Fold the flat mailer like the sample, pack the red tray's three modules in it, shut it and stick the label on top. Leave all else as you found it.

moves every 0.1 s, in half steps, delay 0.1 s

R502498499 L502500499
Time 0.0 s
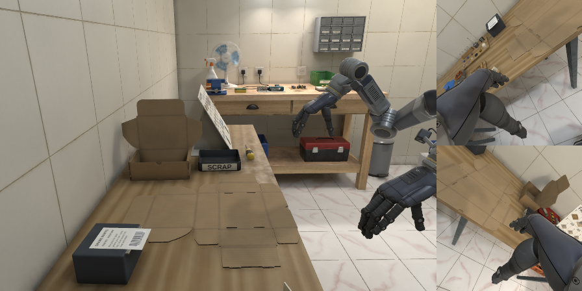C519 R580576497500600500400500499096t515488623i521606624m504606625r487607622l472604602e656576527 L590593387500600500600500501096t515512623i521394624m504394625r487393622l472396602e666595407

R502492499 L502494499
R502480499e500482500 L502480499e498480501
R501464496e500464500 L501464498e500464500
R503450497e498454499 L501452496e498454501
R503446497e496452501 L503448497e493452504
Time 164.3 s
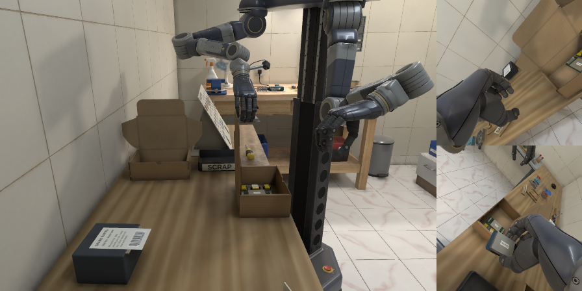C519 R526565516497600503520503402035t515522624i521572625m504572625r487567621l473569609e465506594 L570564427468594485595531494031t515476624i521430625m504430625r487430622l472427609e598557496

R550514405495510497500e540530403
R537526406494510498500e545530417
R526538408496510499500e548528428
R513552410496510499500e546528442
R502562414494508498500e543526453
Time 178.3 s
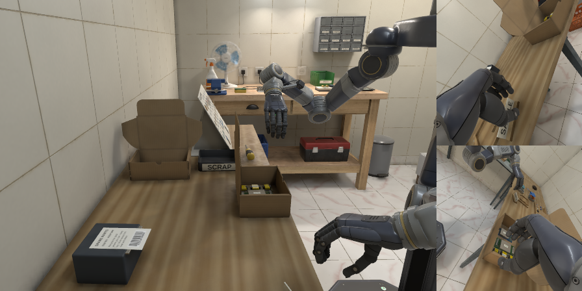C519 R553577505500599483498483401046t515516624i521577625m504578626r487578621l473580610e607572571 L556600369466594508571531437031t515476624i521430625m504430625r487430622l472427609e622593405

L473478571530472479500
L471476577535468478500t500503500
L471476577535468476500
L472476575535468476500
R496514499 L474476576535468478500
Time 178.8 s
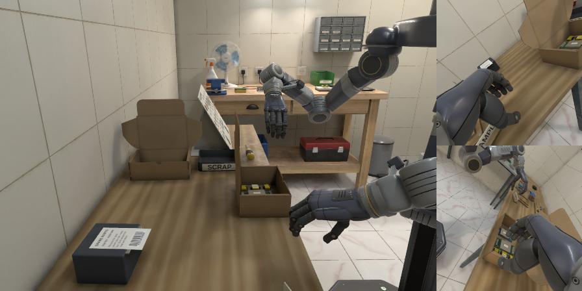C519 R553577505500599483498483401046t515516624i521577625m504578626r487578621l473580610e607572571 L549595389480594528590529468046t515483624i521423625m504422625r487422622l472420609e623594411

R482540499 L474478576535468478500
R473558499498500499500 L472478575535468476500
R471564501 L472478575535468476500
R477566500 L469480570534466480500
R488566499e513516489 L465482563533464484500
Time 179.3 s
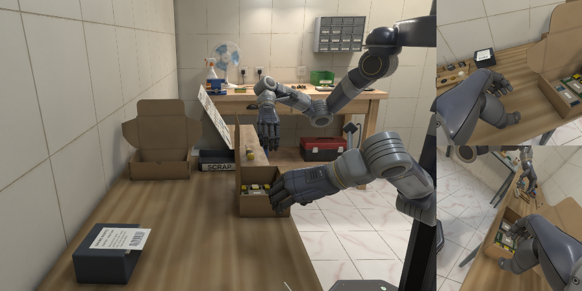C519 R547590505500598482498482402046t515516624i521577625m504578626r487578621l473580610e608575568 L541589411488584553599512504046t515484624i521423625m504422625r487422622l472420609e625595416

R496552499e514512493 L455486546532462490500
R500524500e507506498 L443490527530458497500
L433496511526454503500
L427500502523454508500
L425502495520452511500
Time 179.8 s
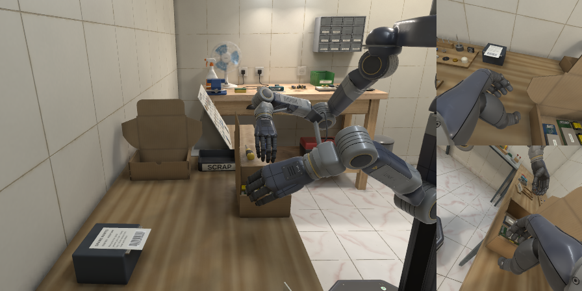C519 R545599505500598482498482402046t515516624i521577625m504578626r487578621l473580610e610577566 L525585420468568566591501542046t515484624i521423625m504422625r487422622l472420609e626596419

L425502493520452511500
L443500495516462508500
L474498497
L495498497
hold
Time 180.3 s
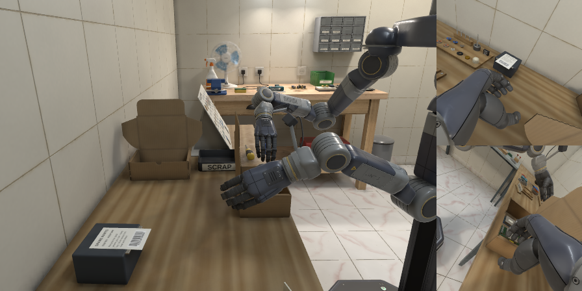C519 R545599505500598482498482402046t515516624i521577625m504578626r487578621l473580610e610577566 L510586419445558561574499567046t515484624i521423625m504422625r487422622l472420609e625595421

L502500499
hold
R502500501
hold
R502498501
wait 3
R500510500
R502522501 L498498501
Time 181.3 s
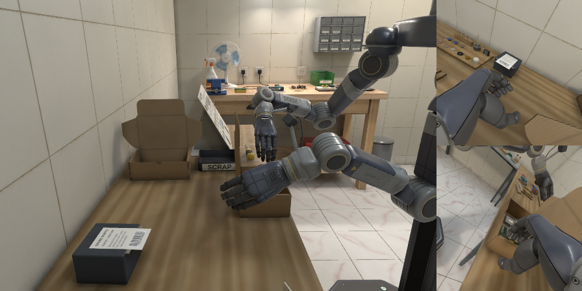C519 R545599505500598482498482402046t515516624i521577625m504578626r487578621l473580610e610577566 L510586419445558561574500567046t515484624i521423625m504422625r487422622l472420609e625595421

R502524499 L481498518500498500500
R502520499499500502500 L467498533
R502520501 L482498530
R502526501 L508500519
L522500510
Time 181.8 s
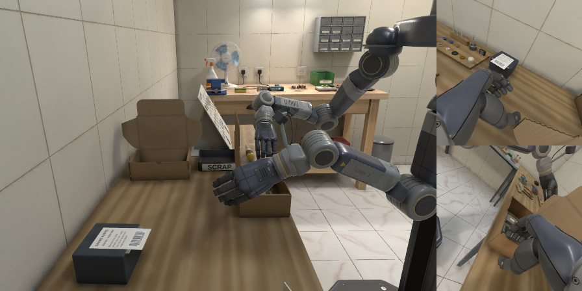C519 R545603505499598481498481402046t515516624i521577625m504577624r487578621l473580610e612579565 L506585424445558560574500568046t515484624i521423625m504422625r487422622l472420609e622595421

Rm500500503 L526500511
L529500514
L532502519t501503500
R501522502m500500504 L537502526t501505500
L536502534
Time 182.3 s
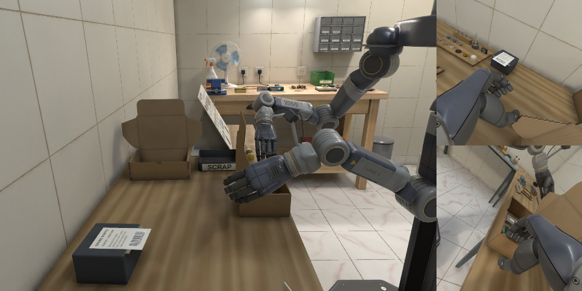C519 R545603505498598479498479402046t515516624i521577625m504577623r487578621l473580610e612580565 L513585426444557560573500568042t514480624i521423625m504422625r487422622l472420609e629596422

Rm500501505 L533500540t501507501
R502524501 L524500542500504500500
Rm500502505 L510504540500520500500t502505501
L499508537500536500500t501501500r500501500
L493504533500546500500m500501500
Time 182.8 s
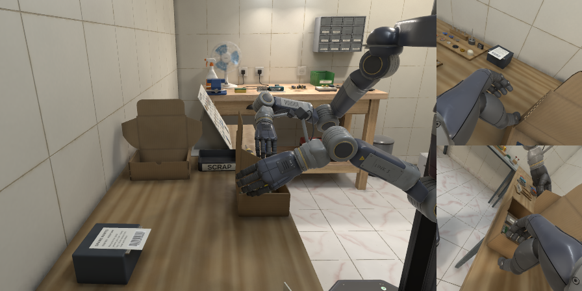C519 R545603505498598479498479402046t515516624i521577625m504577624r487578621l473580610e612580565 L520586436449557564578500563046t514484625i521423625m504422625r487422622l472420609e635597422

L491500533500550500500t501498500i500502500m500502500r500502500l500502500
L491500535500552500500t501494500i500503500
Rm500502504 L490500537500550500500t502485497i499508499m500504499r500504500l500504500
L491498535500548500500t503474493i499514497m500507498
L491500533500544500500t503473491i499516496m500509498r500505500l500504500
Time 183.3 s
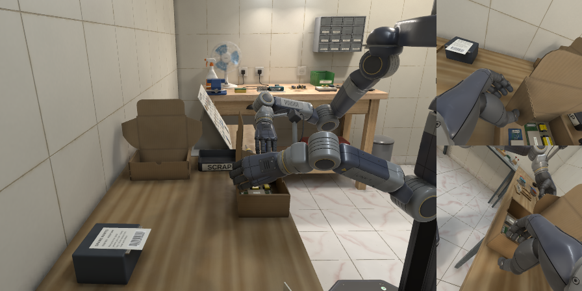C519 R545603505498598479498479402046t515516624i521577625m504577625r487578621l473580610e612580565 L520586444479557579596500526039t515478624i521425625m504424625r487424622l472422609e622595420

L493500527500528500500i500514497m500507499r500506500l500506500
L496500524t501496499i500506499m500502500
L499500520t501497500i500508499m500503500r500506500l500506500
Rm499504505 L499500520t501495499i500510498m500504500
L495502517t502491497i500511497
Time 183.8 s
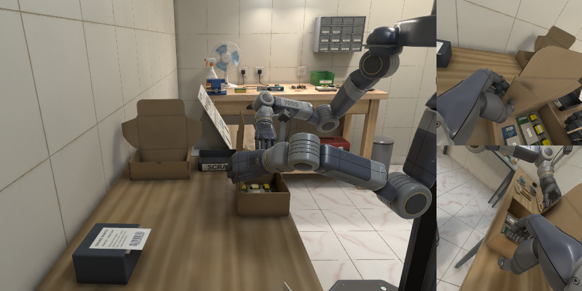C519 R545603505498598479498479402045t515516624i521577625m505576625r487578621l473580610e612580565 L519586451500557582600500501008t516457618i521435623m504433623r487432622l472429609e614592419

Rm499505505 L493504517t502485494i500512496m500505499
Rm499506504 L495502511t502485493i500511496
Rm499507504 L497502505
Rm499508504 L495502503t503486492i499513495m501504498
Rm499509504 L495502505t503481490i499518493m501510497r500506499l500506500
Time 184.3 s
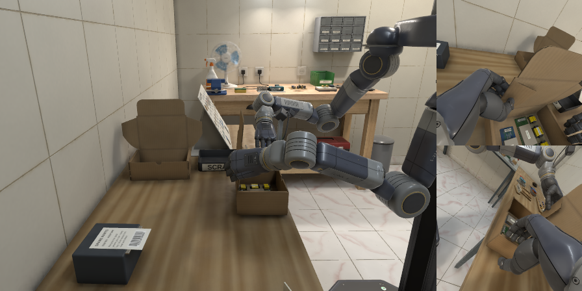C519 R545603505498598479498479402045t515516624i521577625m504575625r487578621l473580610e612580565 L517585453499557582600500501001t516454618i521439623m504437623r487435622l472432609e613592420

Lr500506500
Rm499509504 Li500519493r501507498
L501504504t503480490m500509497l500503500
Rm499510505 Lt502485493i499514496m500506498r501505498l500501500
L505504505t500494498i499504499m500502500r500501500l500499500
L509504506t500499500i499500500m500500499r499499501
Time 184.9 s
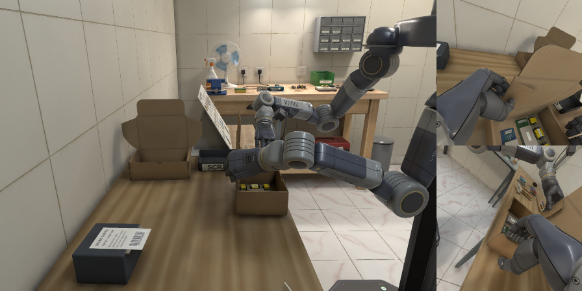C519 R545603505498598479498479402045t515516624i521577625m504576625r487578621l473580610e612580565 L516585453499557582600500501000t516455619i522440624m505439624r488438622l472439609e612592420

Rm499511505 L508504508t500501499i499498499m500498499r499498500l500497500
L506504508t500498499i499501499m500501499r500501500l500501500
L506502502t501499499i500500499m500501500r500501500l500499500
L508502494t501503500i500496500m500496500r500496500l500495500
L509502490t501515503i500490501m500492501r501494499l500490500
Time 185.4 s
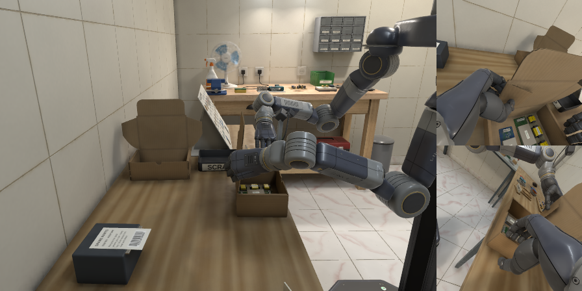C519 R545603505498598479498479402047t515516624i521577625m504578625r487578621l473580610e612580565 L518586454500557582600500501005t515457620i521438624m504436624r487435623l473438609e613592420

L508502486t501517504i500491501r501493498l500492500
L505500481t501523504i500489501m500491501r501492498l500492500
L503500480500498500500t500520502i500494500m500492500r501494498l500495500
Rm499507504 L503500480500494500500t500518501i500497501m499492500r501494499l500495500
L503500482500490500500t500505500i500499500m500497500r500498500l500495500
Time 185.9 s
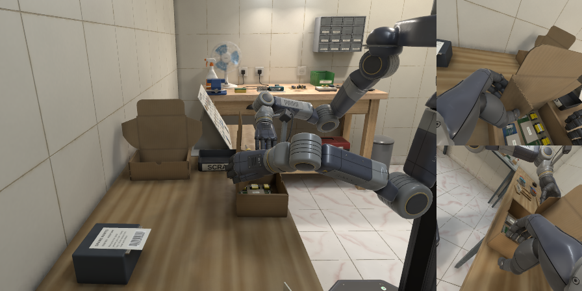C519 R545603505498598479498479402047t515516624i521578625m504579625r487578621l473580610e612580565 L519586450499557582600500501043t516482624i521424625m504424625r488424621l473425609e614592419

L501502482500488500500t500497500m500501500r499500501
L499502481500488500500m500500501
Rm499507504 L501500482500488500500t500488499i500505500m500502500r500505501l500504500
Rm499506504 L500500484500488500500t501482497i500508499m500503499r500500501l500499500
L500500484500488500500t499500500i500499500m500502499r500499500l500499500
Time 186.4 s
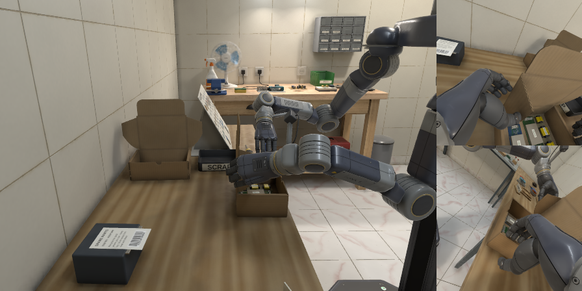C519 R545603505498598479498479402047t515516624i521577625m504578625r487578621l473580610e612580565 L520586446491557581599500512046t515483624i521424625m504421626r487423621l473421609e618594419

L500502485500490500500t499506501
L500502485500490500500i500494501m500499501
L500500485500492500500
L498500491
Rm500506504 L499500496500498500500
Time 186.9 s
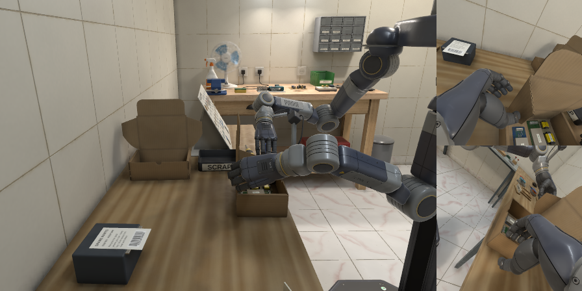C519 R545603505498598479498479402047t515516624i521577625m504578625r487578621l473580610e612580565 L519586442483558580598500521045t514483624i521423625m504423625r487422622l473421609e621594420

hold
L500502500
R501520498508502494500m499505504 L500502494500502500500
R499492502507516487500 L507502465495512503500
R498464508505532483500 L514502438488522505500
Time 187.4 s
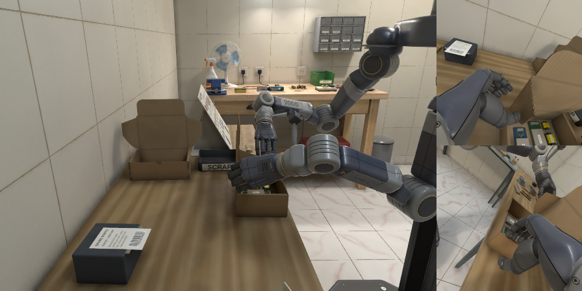C519 R545603505498598479497479402047t515516624i521577625m504579626r487578621l473580610e612579565 L519586441482558580598500521045t514483624i521423625m504423626r487422621l473421609e621595420

R493450511502546478500m500501500 L520502447481536508500
R492454516498552475500m501496497e505492514 L527500476477548510500
R488466522494552474500m501495496 L529500493474552512500
R488472524493552473500 L527502499474554512500
R486478523490554477500m500498499 L524504502474554514500
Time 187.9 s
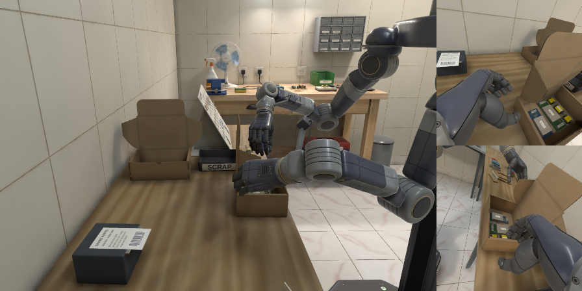C519 R543593509510597476455483412047t515516624i521577625m504579626r487578621l473580610e614579567 L525587431504570571599509486045t514483624i521423625m504423626r487422621l473421609e612591414

R486482523487554478500 L526506503476552514500
R488484524485554479500 L528508505475552516500
R488488522484554481500 L529510508477552519500
R488490524482554483500e528518487 L528512511482552522500
R486492523481554485500e529518485 L527514513485550525500
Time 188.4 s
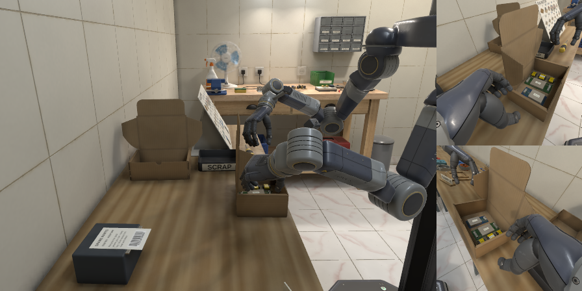C519 R539588515513590458415488448046t515516624i521577625m504577625r487578621l473580610e620583565 L533590431522587545577513438045t514483624i521423625m504423626r487422621l473421609e604587409

R484494523481554487500 L529518516486550529500
R482494520480554489500 L529520516488550530500
R480496520480554491500 L529522516490550530500
R475496518479554492500 L528522518491550533500
R467498516479554494500 L530522518493550533500
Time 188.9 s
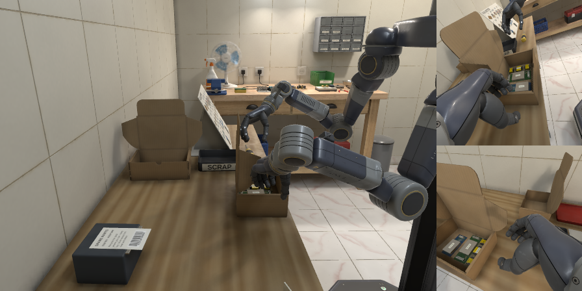C519 R533586520496579439400494499046t515516624i521577625m504577625r487578621l473580610e628589558 L540595434513596524535518408045t514483624i521423625m504423626r487422621l473421609e605587409

R460500512480554499500 L528522518494546530500
R452500508480554505500 L518514511495528517500
R445500504479556509500 L506504502498510506500
R441502503479556509500
R446504502481552509500
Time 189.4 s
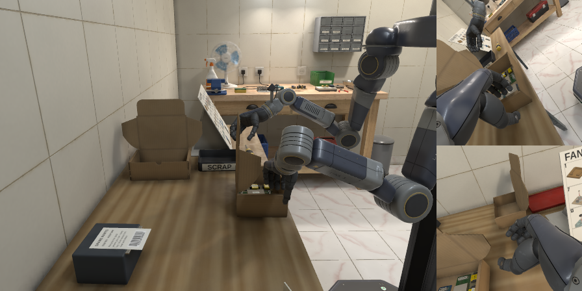C519 R520585524462565434413498549046t515516624i521577625m504577625r487578621l473580610e630593547 L544600438500598517501517402045t514483624i521423625m504423626r487422621l473421609e607589409

R467502502488532507500
L502498501
hold
hold
hold
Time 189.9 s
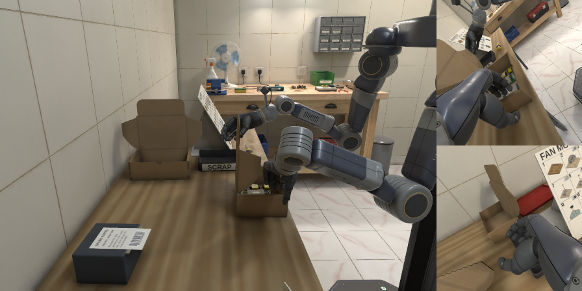C519 R511585524444557440427500569046t515516624i521577625m504577625r487578621l473580610e629594543 L544599437500598518501518402045t514483624i521423625m504423626r487422621l473421609e607589409

hold
L500512500
R499498496 L500522500
R480498482 L502524501
R466500471500502500500e461486523 L502520501
R480500472e476490512 L500522500
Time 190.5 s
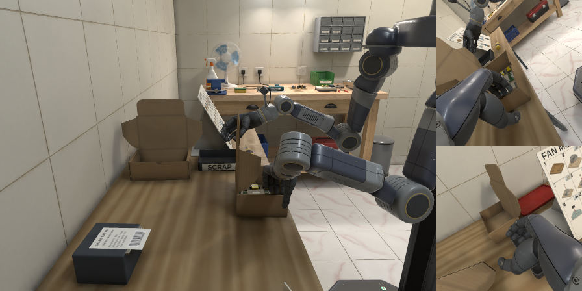C519 R509585523444557440427500569046t515516624i521577625m504577625r487578621l473580610e627593544 L544603438500598518501518402045t514483624i521423625m504423625r487422621l473421609e608589409

R506498479 L501528498
R520498487
R524500488 L502526499495500497500m499500503
R528502487t501499500 Lm499500504
R531502483 L502524499
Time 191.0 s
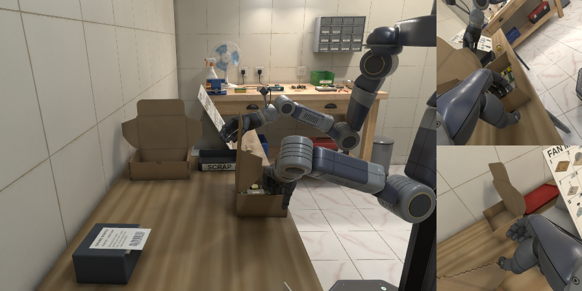C519 R510585518443557441428500569044t514518624i521577625m504577625r487578621l473580610e627593544 L544603438498598520500520402046t514483624i521423625m504423623r487422621l473421609e609589409

R534500474t501496500 Lm499499505
R534500465
R530502458t501494501 Lm499498506
R522502454500496500500t501494501
R509504457500480500500t502495501 Lm499497506
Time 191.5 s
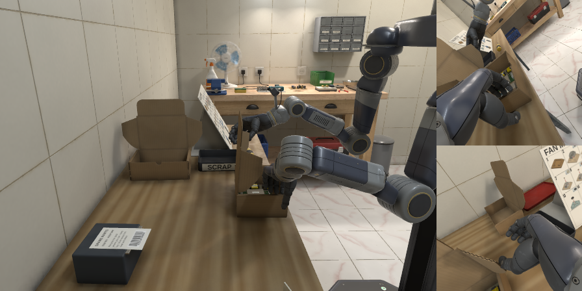C519 R519585512443557441428500569044t514518624i521577625m504577625r487578621l473580610e634596537 L544603438498598520500520402045t514483624i521423625m504424623r487422621l473421609e609589409

R496506460501462498500i500499500l500499500
R488504466500454500500
R488502466500450500500t501499500r501498500l500498500e461484556
R490500466500450500500t501507499i500497500m500498500e452478564
R491500464500450500500t501516497i500493499m500496499r500496500l500497500
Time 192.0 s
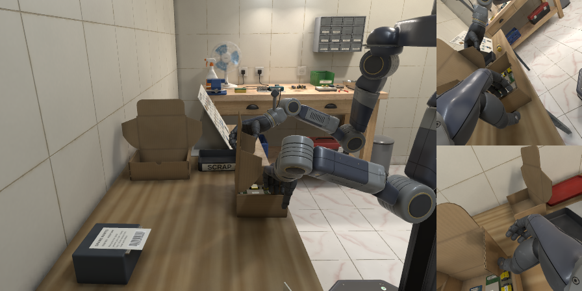C519 R519586502466557425409500542046t515516625i521577625m504577625r487578621l473579609e629594544 L544603438498598521500521402045t514483624i521423625m504423625r487422621l473421609e609589409

R491498463500450500500t502527493i500486497m500492498 Lm500497504
R489498464500456500500t503528491i500484496m500490497r500495500l500495500
R491498471498474499500t503521493m500493498r500494500l500494500 Lm500496504
R494498476t502507499i500492499m500495500r500494500l500494500 Lm499496504
R497500479i500492499m500496501r500493500l500493500
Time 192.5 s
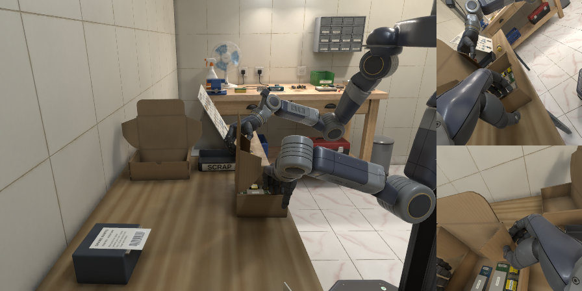C519 R518586493497557418400500503009t516542619i521565623m504567623r488571621l473573609e615586556 L544603438498598521500521402045t514483624i521423625m505424625r487422621l473421609e609589409

R497500479t501506499i499490498m500495500
R497502481500500500500t501509497i499490497 Lm499495504
R496502484t502513494i500490497m500496499 Lm499494504
R494500490
R495500495t503514493i500489496m500496498
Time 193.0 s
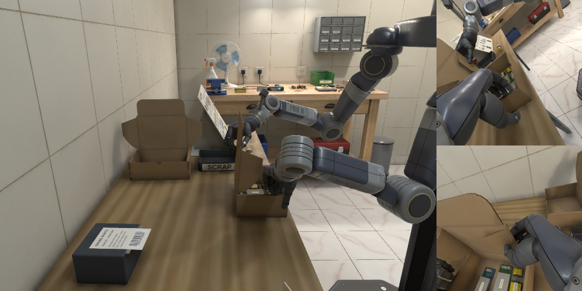C519 R517585490497557418400500503002t515544619i520560623m504563623r488564621l473566610e613586555 L544603438498598521500521402045t514483624i521423625m504424625r487422621l473421609e609589409

R495500495t503516492i499487495m500495498 Lm499493505
R495500495t503521489i499482493m500491497r500497500l500497500
Ri499482494r500495500l500495500 Lm499493505
Rt504521489m501491497r500495500l500495500 Lm498492505
R499502496t504520490m501491497r500495498l500496500
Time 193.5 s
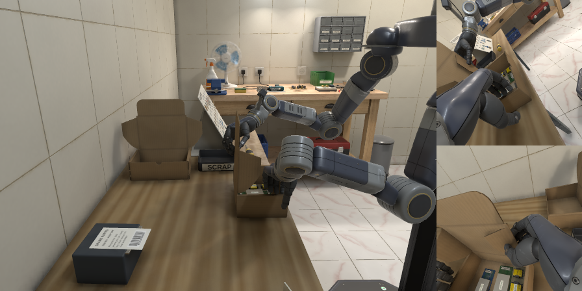C519 R516585490498557418400500503000t515545619i520560623m504561623r487563622l472564610e612585556 L544603438498598521500521402045t514483624i521423625m504424625r487422621l473421609e609589409

Rt503515494i500487496m500493498r500497499
R504500493t501505498i500496499m500498499r500499500l500501500 Lm499491505
R508500494t500500499i500501500m499501500r500501500l500503500
R508502492t500499499i500502499m500502499r500502500l500504500
R506504491t501502499i500499499m500499499r501500500l500501500
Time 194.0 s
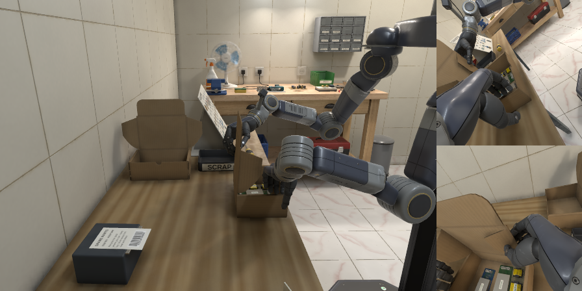C519 R516585490497557418400500503003t514543620i520561624m504562624r487563622l472562610e612585555 L544603437498598521500521402045t514483624i521423625m504423625r487422621l473421609e609589409

R505502497t501501500i500500499m500500499r500501500l500502500
R507502504t501495500i500504500m500504500r500505500l500506500
R508502508t501485503i501510501m500509501r500506499l500509500
R507500514t501483503i501509501r500506499
R504500516t502478504i501511501m501511501r501508499l500507500 Lm499493505
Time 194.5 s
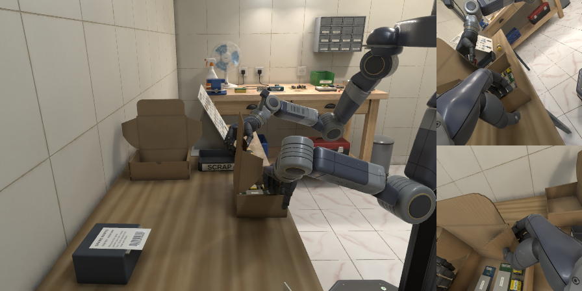C519 R518585490498557418400500503015t514537621i520567624m504568624r487569622l472569610e614586555 L544603437498598521500521402046t514483624i521423625m504422625r487422621l473421609e609589409

R504500518t502481502i501506501m500506501r501507499l500505500
R502500517500506500500t502483501i500502500m500503500r501506499l500505500
R501502519500512500500t500495500i500501500r500503500l500505500e518506501 Lm499493505
R501502519500512500500t499503500r499500501
R500500516500510500500m500501500
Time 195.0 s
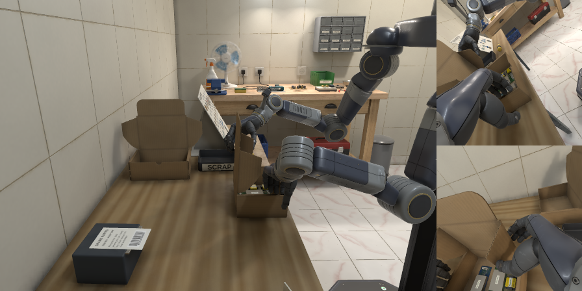C519 R519585496493557418400500508050t516511624i521576625m504576625r488579621l472578610e618587555 L544603437498598521500521402046t514483624i521423625m504422625r487422621l473421609e609589409

R500500515500512500500i500501500
R500502515500512500500t500502500
R500502516500512500500
R498500516500510500500
R498500514500510500500
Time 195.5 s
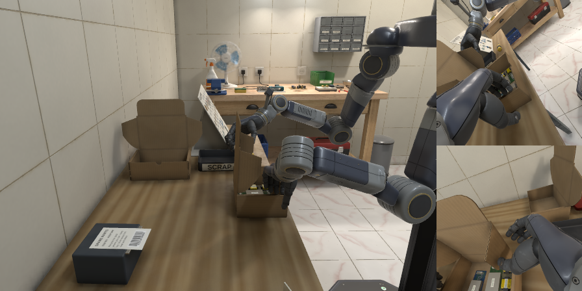C519 R519585500484557419402499519046t515516624i521577625m504577625r487577622l472580610e622589553 L544603437498598521500521402046t514483624i521423625m504422625r487422621l473421609e609589409

R499502512501508498500
hold
R499502504500502500500 Lm499493504
hold
R498500499
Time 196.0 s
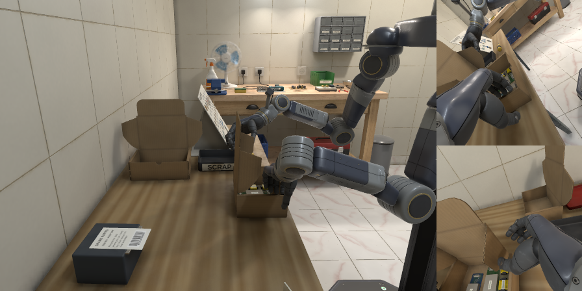C519 R519585502480557420403500524046t515516624i521577625m504577625r487577622l472580610e624590552 L544603437498598521500521402046t514483624i521423625m504422625r487422621l473421609e609589409

hold
R498498506t500504500i500496500m500496500r500496500l500498500 Lm499494504
R499484535506496500500t500512500i500489500m500489500r500488500l500490500
R497464559515492498500t500512500i500489500m500489500r500488500
R489436541528484495500t500511500i500490500m500490500r500494500l500490499
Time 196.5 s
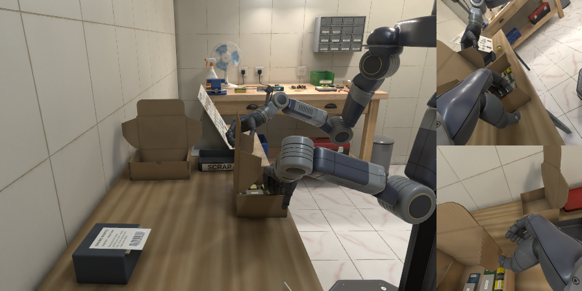C519 R519583507482560422402499522033t515523624i521570625m504570625r487570622l472574610e623590553 L544603437498598521500521402046t514483624i521423625m504422625r487422621l473421609e609589409

R481414508541478494500t500508498i500496499m500498499r500496500l500494499e398410581
R477402484549476496500t500501500i500498500m500498500r500497500l500497500e381386568
R479402476552478499500t500506498i500496499m500498500l500498500e384376542
R484404467553486504500t502519493i500489497m500494498e395380516
R488412458551494509500t500502500i500499500m500499500e408386495
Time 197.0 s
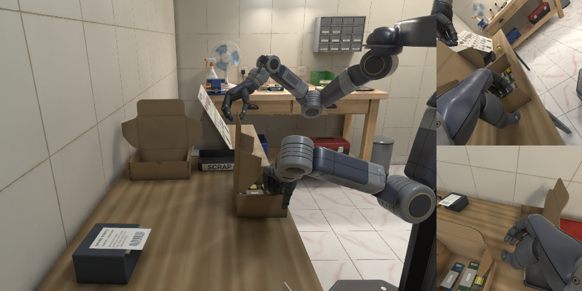C519 R515563509496584447400498504018t515531624i521563625m504564625r487563622l472566609e598565570 L544603437498598521500521402046t514483624i521423625m504423625r487422621l473421609e609589409

R493430438550500513500t501511497i500495499m500497499e418398472
R496452420545504516500t499488504i500506502m500503502e424410449
R498476404537504516500t499491503m500501501e435432433
R500496407527504513500e448454424
R499502440514502508500e471478451 Lm498494504
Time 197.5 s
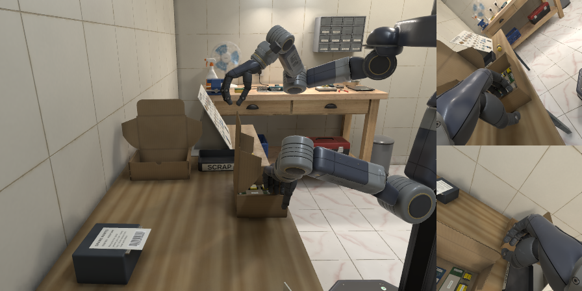C519 R513547490484598490401484500014t515533624i521562625m504563625r487563622l472565609e576539561 L544603437498598521500521402046t514483624i521423625m504422625r487422621l473421609e609589409

hold
R499502502500500500500
hold
R499504502t500501500i500501500r500499500l500499500
R502518501i500499500m500499500 L501532502m499494505
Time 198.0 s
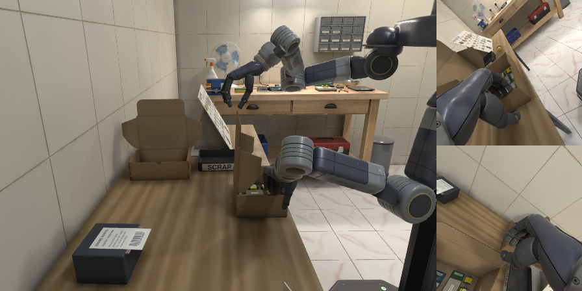C519 R513547485482598494402482500017t515531624i521563625m504563625r487563622l472565609e572536554 L544603437498598521500521402046t514483624i521422626m504422625r487422621l473421609e609589409

R506536500499498502500 L501536502
R508544500499498504500
R508542502501500504500t500504500i500497500m500496500r500495500l500496500 Lm499495505
R504526501t500505500i500496500m500495500l500495500
R498510499t500505500i500496500m500495500r500494500l500495500
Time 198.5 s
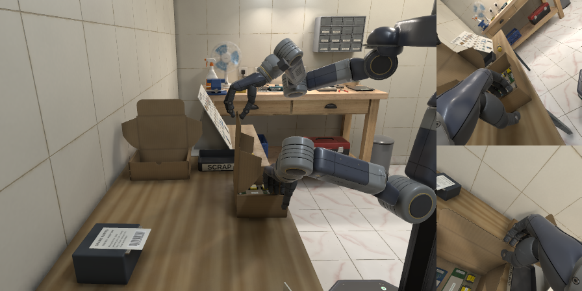C519 R516556485480598495402480500012t515534625i521561625m504560625r487560622l472562609e575543556 L544603437498598522500522402046t514483624i521422626m504422625r487422621l473421609e609589409

Rt500505500i500496500m500495500r500494500l500495500
R498502499t500505500i500496500m500495500r500494500l500495500
Rt500505500i500496500m500495500l500495500
Rt500500499i500495500m500496500r501499499l501496500
Rt500500499i500495500m500500499
